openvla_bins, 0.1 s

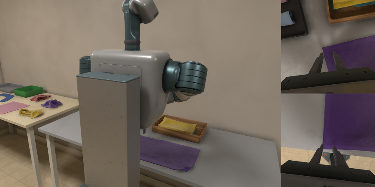R -94 330 1272, -1 96 28, 87 14 -48, 40. L 3 272 1466, -1 96 28, 87 15 -48, 41. Base. Camera 1532, 1 -96 -28

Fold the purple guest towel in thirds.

127 134 129 128 126 127 81 128 133 129 128 126 127 81 128 128 128
